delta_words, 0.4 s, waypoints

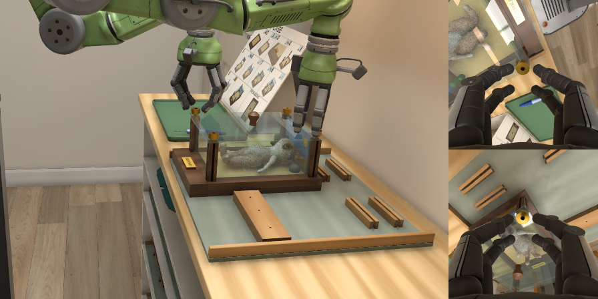R 191 312 1033, -5 100 1, -28 0 -96, 27, tips 18 -21 146, 18 21 147, -18 21 146, -18 -21 146. L -36 312 1150, 1 100 5, -96 0 29, 27, tips 18 22 147, 18 -22 147, -18 -22 147, -18 21 147. Base. Camera 455, 2 34 94, 100 -7 0

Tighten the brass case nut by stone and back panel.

R right 3 down 2 near 15 ccw 52 close 1i500500500m500499500r500500500 L left 14 down 4 near 2 ccw 48 close 1t500500500i500500500m500500500r500500500
